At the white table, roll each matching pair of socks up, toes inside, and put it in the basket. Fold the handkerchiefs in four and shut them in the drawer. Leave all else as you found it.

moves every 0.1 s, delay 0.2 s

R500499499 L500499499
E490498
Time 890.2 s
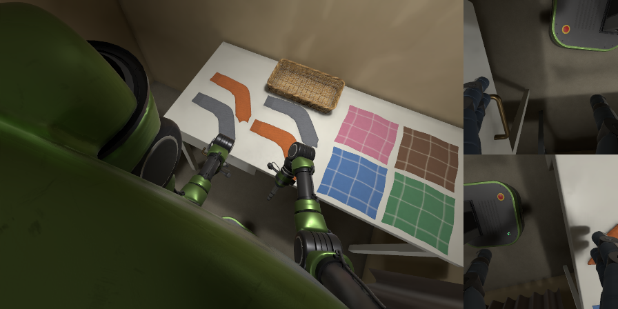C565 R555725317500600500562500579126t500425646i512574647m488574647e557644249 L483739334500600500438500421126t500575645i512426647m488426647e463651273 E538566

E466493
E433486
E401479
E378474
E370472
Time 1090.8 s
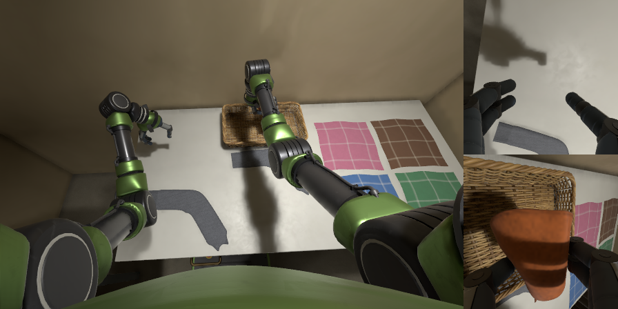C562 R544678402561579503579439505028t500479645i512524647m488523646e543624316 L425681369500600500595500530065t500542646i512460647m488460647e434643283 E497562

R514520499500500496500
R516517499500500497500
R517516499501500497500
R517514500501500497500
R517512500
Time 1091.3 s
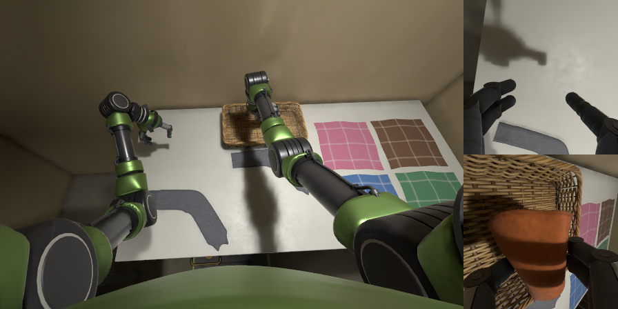C562 R549689402567574504574433505028t500479645i512524647m488523646e543624316 L425681369500600500595500530065t500542646i512460647m488460647e434643283 E497562

R517511500500500498500
R516510499500500498500
R516509499501500498500
R515509499501500498500
R515509499501500498500
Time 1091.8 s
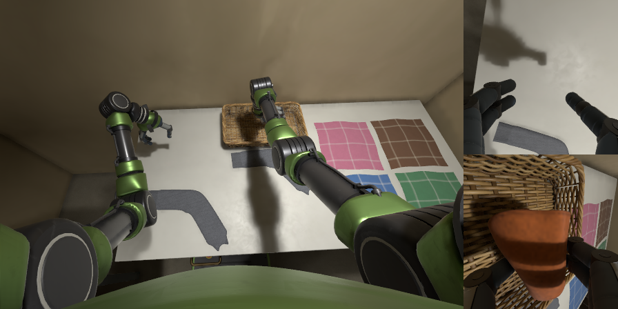C562 R557695402570572504572430505028t500479645i512524647m488523646e545623317 L425681369500600500595500530065t500542646i512460647m488460647e434643283 E497562

R513507499500499498500
R511505499
R507503499500500499500
R504502499
hold
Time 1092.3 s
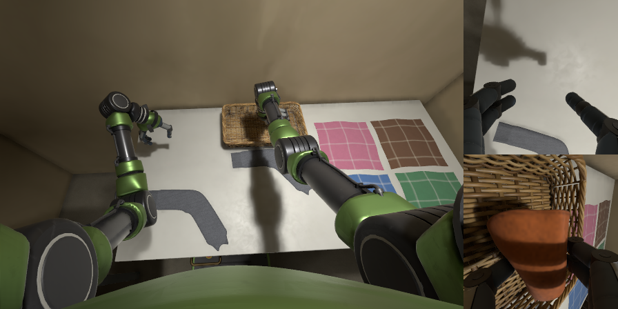C562 R563698402571570505570428505028t500479645i512524647m488523646e547623318 L425681369500600500595500530065t500542646i512460647m488460647e434643283 E497562

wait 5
R500498498
hold
hold
R501499498
hold
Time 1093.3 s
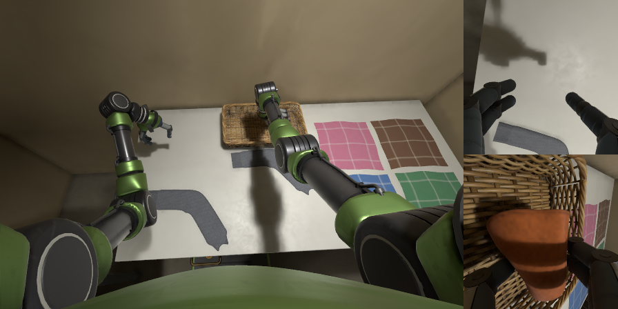C562 R563699402572569504569428504028t500479645i512524647m488523646e547623318 L425681369500600500595500530065t500542646i512460647m488460647e434643283 E497562

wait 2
R501500499500500501500
R501501499500500503500
R501502499500500505500
R499503498500500508500t500498500i500501500m500501501
R498503498499500511500t500496500i500502500m500502501
R496501499499500514500t500491500i500505500m500505500
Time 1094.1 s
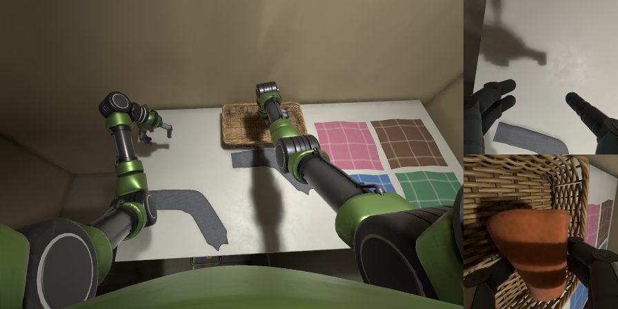C562 R563699402570572504571430505028t500479645i512524647m488523646e548623318 L425681369500600500595500530065t500542646i512460647m488460647e434643283 E497562

R494500499499500516500t500495500i500502500m500503500
R493499498499500517500t500493500i500506500m500506500
R494498498499500518500t500496500i500503500m500504500
R494497498499500518500t500494500i500506500m500506500
R494496498499500517500t500497500i500503500m500503500
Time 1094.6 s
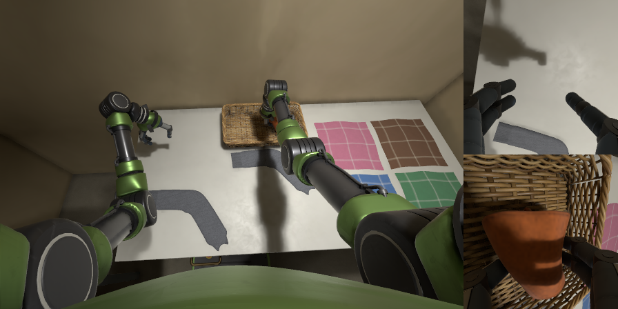C562 R561701402553585503584447506039t500471645i512528647m488528647e552624317 L425681369500600500595500530065t500542646i512460647m488460647e434643283 E497562

R494496498499500517500t500495500i500505500m500505500
R495496499499500517500
R495496499499500517500t500496500i500504500m500504500
R496495499499500517500t500496500i500504500m500503500
R497495498499500518500m500503500
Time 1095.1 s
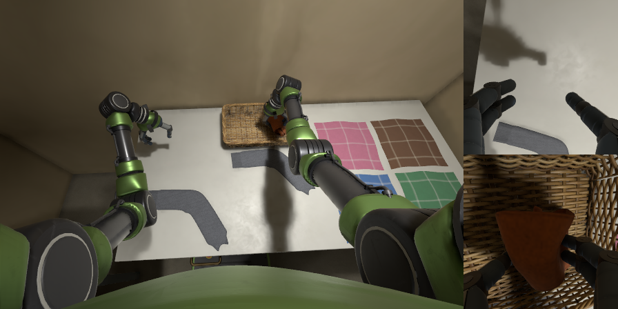C562 R557700402529596502596471506053t500464645i512534647m488535647e557625317 L425681369500600500595500530065t500542646i512460647m488460647e434643283 E497562

R498494499499500518500t500497500i500503500m500503500
R498494498499500517500
R497494499499500517500t500497500i500503500m500503500
R497495498499500517500t500498500
R497495499499500516500t500498500m500502500
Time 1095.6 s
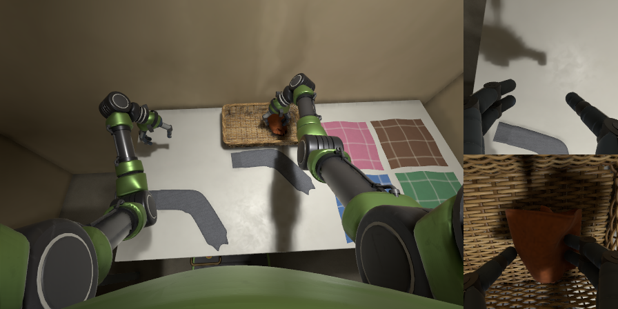C562 R555698402502600500600498507061t500460645i512538647m488539647e563622319 L425681369500600500595500530065t500542646i512460647m488460647e434643283 E497562

R498495498499500514500
R498496498499500511500i500501500m500501500
R499497498500500508500
hold
hold
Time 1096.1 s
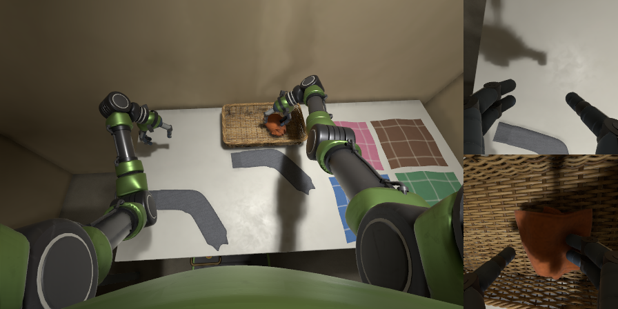C562 R553696402479598498598521507066t500458645i512541647m488541647e569616323 L425681369500600500595500530065t500542646i512460647m488460647e434643283 E497562

hold
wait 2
R499498497
hold
R499498497
hold
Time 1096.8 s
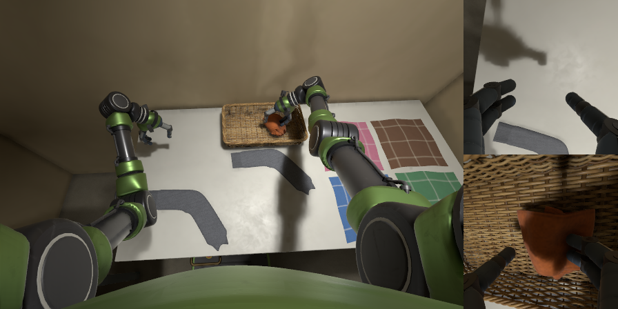C562 R553696402475597499597525507066t500458645i512541647m488541647e570615324 L425681369500600500595500530065t500542646i512460647m488460647e434643283 E497562

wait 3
R500497498 L502499498
R500494498500501500500 L505499497
R500490497500501499500 L509499496
R501484497500502498500 L515499495500501500500
R502479496500502497500 L521498494500502500500
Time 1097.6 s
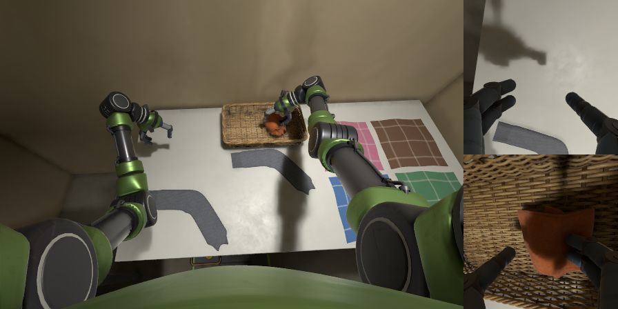C562 R553695402475597499597525506066t500458645i512541647m488541647e570616323 L426681369500600500595500530065t500542646i512460647m488460647e434643282 E497562

R503475495500503496500 L527498493500502500500
R503474492500504496500 L533498492500502500500
R505476487500506496500 L539498491500502500500
R507480482499509496500t500501500i500499500m500499500 L544499491500503500500t500499500i500501500m500501500
R510485475499511496500t500504500i500497500m500497500 L549499491500504500500
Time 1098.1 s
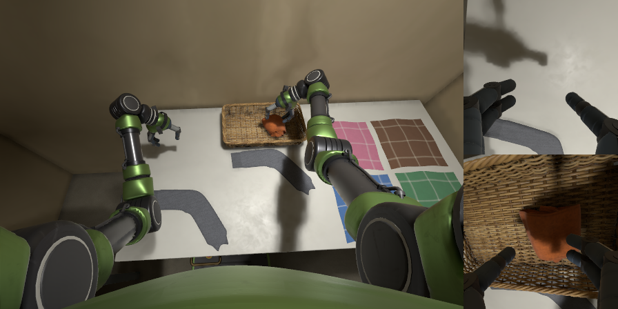C562 R554687401480598499598520502066t500458645i512541647m488541647e568624316 L436681367500600500596500528065t500542646i512460647m488460647e438645279 E497562

R511489470499512496500t500502500i500498500m500498500 L553499491500504500500
R512493465499513496500t500503500i500497500m500497500 L556500491500504500500t500496500i500503500m500503500
R513495464499514496500t500501500i500499500m500499500 L557501491500504499500t500498500i500502500m500502500
R514496463499515496500 L558500492500504499500t500496499i500503499m500503499
R514497462499515496500 L557501492500504499500t500499500i500501500m500501500
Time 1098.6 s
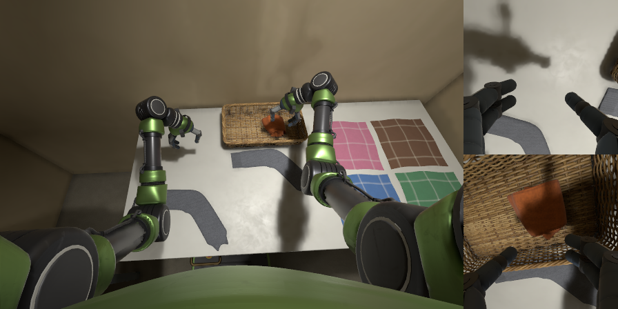C562 R558680390486599501598514486062t500460645i512539647m488539647e567636302 L458681363499600500597501523063t500540646i512461647m488461647e445647275 E497562

R514499462499515496500i500499500m500499500 L555501492500504500500
R513501461499515496500t500501500 L552503492500503500500
R513504460498514497500t500504500i500497500m500497500 L548505494500503499500
R514507458498514497500t500501500i500499500m500499500 L542507495500503499500
R515510457499514498500 L536509497501503499500
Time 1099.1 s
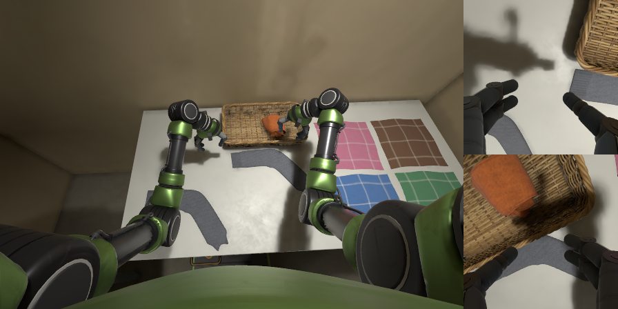C562 R565679374493600503593507463060t500461646i512538647m488538647e565646284 L483681360499600500599501517058t500538646i512463647m488462647e452647275 E497562

R514513456499514498500 L531512498
R514516455499514498500 L527514498500502499500
R514517454498514498500 L526514498500502500500
R515517455498514498500 L525514499500502500500
R514517456499513498500 L524514499501502500500
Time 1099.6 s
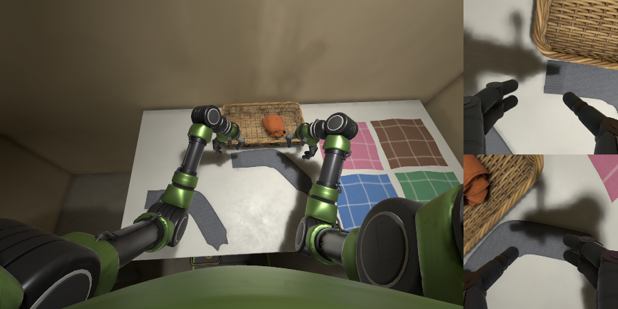C562 R571684355497600502582504444057t500462645i512537647m488537647e561651264 L500686359500600500599500513058t500538646i512463647m488463647e456646276 E497562

R513516460499512499500 L522513499501502499500
R511514464499511499500 L519511499
R508510473499508499500 L515508499500501499500
R506507481499506499500 L510506499500501500500
R503504488 L506503499
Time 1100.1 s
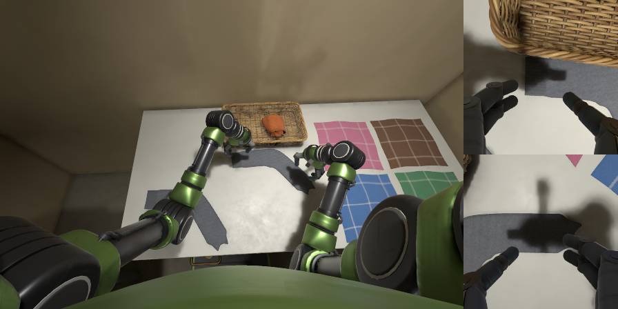C562 R578692336499600500569501428057t500462645i512537647m488537647e554652246 L511693359500600500599500510058t500538646i512463647m488463647e460645278 E497562

R502502493500502499500
hold
hold
R499499499
hold
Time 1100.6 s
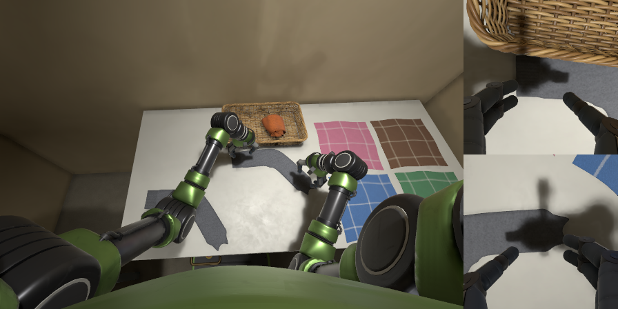C562 R580694331500600500565500424057t500462645i512537647m488537647e552652242 L514694359500600500600500509058t500538646i512463647m488463647e461645279 E497562

hold
hold
hold
R499500500 L498499500
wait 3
R500500500 L499500499
R499501500 L499502499
R499505500 L499506499
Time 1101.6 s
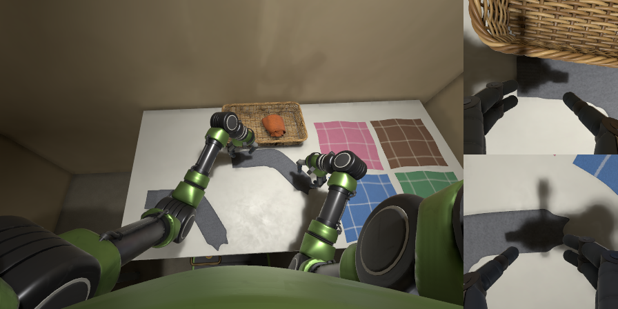C562 R580695331500600500565500424057t500462645i512537647m488537647e552652242 L513694359500600500600500509058t500538646i512463647m488463647e461645279 E497562

R498510500 L499511499
R498516500 L499516499
R497521501 L499520499
R497522501 L499522499
R497521501 L499521499
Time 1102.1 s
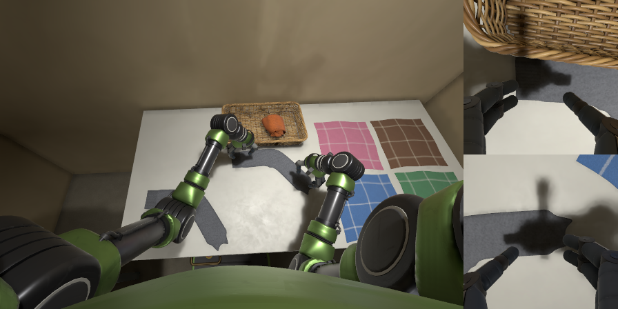C562 R579698331500600500565500424057t500462645i512537647m488537647e552652241 L513698359500600500600500509058t500538646i512463647m488463647e461645279 E497562

R498518500 L499518499
R498514500 L499514499
R499510499 L499510499
R499506499 L500506499
R500503499 L500503499
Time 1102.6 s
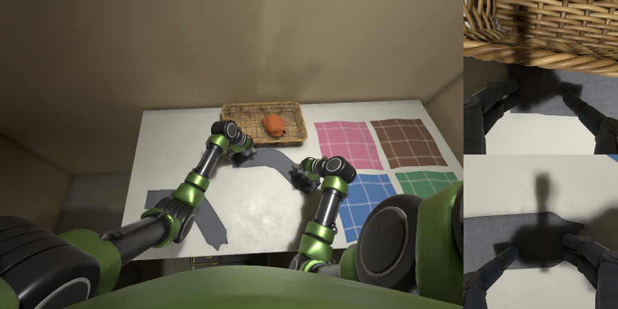C562 R578707332500600500565500424057t500462645i512537647m488537647e552652241 L513707359500600500600500509058t500538646i512463647m488463647e461645279 E497562

hold
R499502499
Li500501500m500501500
Rt500499500i500501500
hold
hold
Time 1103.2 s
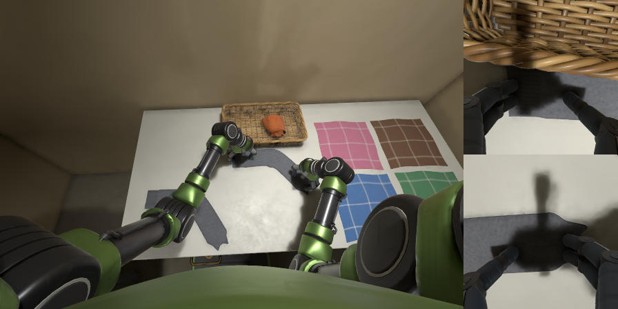C562 R578709333500600500565500424058t500462645i512537646m488537646e552652242 L513708360500600500600500509058t500538646i512462647m488463647e461645279 E497562

R499501500t500501500i500500501 L501502499t500499500
R498501501t500507499i500495500m500495500 L502502499t500493499i500505500m500505500
Rt500513498i500490499m500490499 L502502499t500487498i500510499m500510499
R497502501t500517497i500486498m500486498 L502502499t500483496i500515498m500514498
R497501502t500516497i500486498m500486498 L503502499t500484496i500515497m500514497
R497501502t500513497i500487498m500487498 L503501499t500487497i500513498m500513498
R498500502t500508499m500491499 L503500499t500493499
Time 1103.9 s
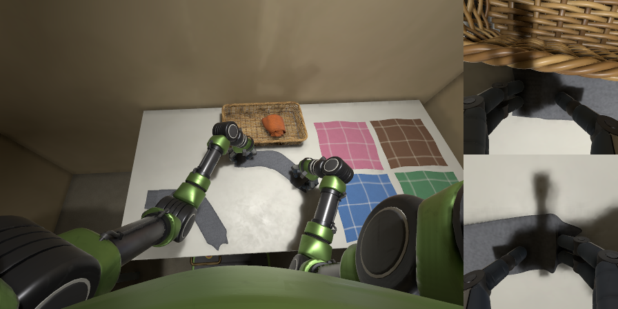C562 R578709333500600500565500424035t500476643i512528645m488527645e552652242 L514709360499600500600501509035t500524643i512473645m488472645e462645279 E497562

R498500501t500503500i500495500m500495500 L502500499t500498501i500504501m500504501
R498499501t500498502i500500501m500500501 L502500499t500501502i500501501
R497499502t500493503i500504502m500504502 L502500499t500502502i500499501
Rt500491503i500505502m500506502 L503500499t500503502i500498501m500499501
R497500502t500496502i500503502m500503502 L503500499t500504502m500498501
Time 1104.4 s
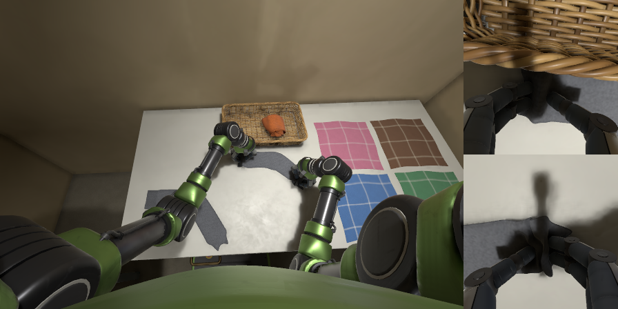C562 R577709334500600500565500424017t500484643i512518645m488518645e552652242 L515709360500600500600500509017t500516643i512482645m488482645e462644280 E497562

Rt500498501i500502501m500502501 L503500499t500505502i500497502m500497502
R497501502t500504499i500498500m500498500 L503501499t500502502i500500502m500500502
Rt500509497i500493498m500493498 L503501499t500497499i500502500m500502500
R497501502t500514495i500489497m500489497 L503502499t500489497i500508498m500508498
R497501502t500513495i500489497m500489497 L503502499t500484494i500512496m500512496
